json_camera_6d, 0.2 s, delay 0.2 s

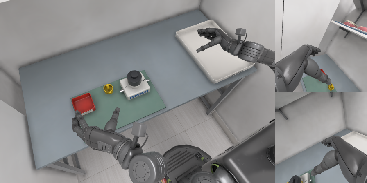R 290 -239 832, -84 7 53, 20 -88 43, 96, tips 15 -12 123, 21 106 124, 4 106 125, -13 107 122, -28 104 102. L -119 65 531, -21 -55 81, 98 -9 20, 96, tips 15 12 123, 21 -106 124, 4 -106 125, -13 -107 122, -28 -104 102. Base. Camera 1825, 0 -48 -88
{"right": {"position": [0.290, -0.239, 0.832], "rotation": [-0.499, -0.468, -0.729, 0.196, -0.881, 0.431], "gripper": 0.096, "thumb": [0.015, -0.012, 0.123], "index": [0.021, 0.106, 0.124], "middle": [0.004, 0.106, 0.125], "ring": [-0.013, 0.107, 0.122], "little": [-0.028, 0.104, 0.102]}, "left": {"position": [-0.119, 0.065, 0.531], "rotation": [0.033, -0.833, -0.552, 0.976, -0.091, 0.196], "gripper": 0.096, "thumb": [0.015, 0.012, 0.123], "index": [0.021, -0.106, 0.124], "middle": [0.004, -0.106, 0.125], "ring": [-0.013, -0.107, 0.122], "little": [-0.028, -0.104, 0.102]}, "base": [0.000, 0.000, 0.000]}

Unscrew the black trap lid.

{"right": {"position": [0.291, -0.239, 0.831], "rotation": [-0.498, -0.468, -0.730, 0.197, -0.881, 0.431], "gripper": 0.096, "thumb": [0.015, -0.012, 0.123], "index": [0.021, 0.106, 0.124], "middle": [0.004, 0.106, 0.125], "ring": [-0.013, 0.107, 0.122], "little": [-0.028, 0.104, 0.102]}, "left": {"position": [-0.118, 0.065, 0.529], "rotation": [0.035, -0.833, -0.552, 0.976, -0.090, 0.198], "gripper": 0.096, "thumb": [0.015, 0.012, 0.123], "index": [0.021, -0.106, 0.124], "middle": [0.004, -0.106, 0.125], "ring": [-0.013, -0.107, 0.122], "little": [-0.028, -0.104, 0.102]}, "base": [0.078, 0.085, 0.073]}
